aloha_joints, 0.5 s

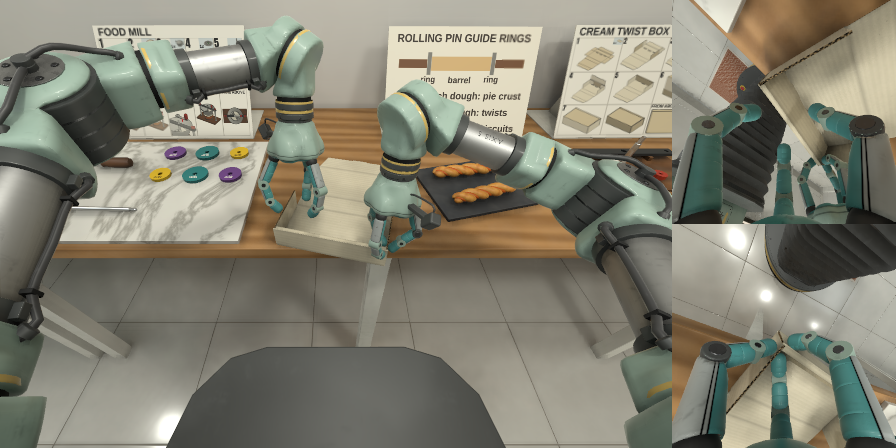R joints 83 27 -74 101 -128 129 122, 458 -88 44, -22 8 -97, 7 100 6, 13, tips 0 -18 140, 17 4 144, -9 -2 137. L joints 104 15 -97 75 -106 123 2, 515 69 103, -29 3 -96, 92 -25 -28, 60, tips 0 40 147, 32 -19 146, -32 -18 147. Torso joints 246. Base. Head 0 46. Camera 126 0 463, 68 0 -73, 0 -100 0
[1.810, 0.269, -1.702, 1.308, -1.858, 2.148, 0.035, 0.42, 0.000, 0.040, 0.147, 0.032, -0.019, 0.146, -0.032, -0.018, 0.147, 1.443, 0.463, -1.283, 1.756, -2.239, 2.257, 2.136, 0.09, 0.000, -0.018, 0.140, 0.017, 0.004, 0.144, -0.009, -0.002, 0.137, 0.246, 0.000, 0.000, 0.000, -0.001, 0.800]

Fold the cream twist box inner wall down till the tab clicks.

[1.732, 0.317, -1.656, 1.392, -1.822, 2.107, 0.100, 0.44, 0.000, 0.040, 0.146, 0.034, -0.020, 0.147, -0.034, -0.019, 0.147, 1.442, 0.463, -1.284, 1.752, -2.236, 2.258, 2.134, 0.00, 0.000, -0.013, 0.138, -0.008, -0.004, 0.127, 0.005, -0.003, 0.131, 0.246, 0.000, 0.000, 0.000, -0.002, 0.799]
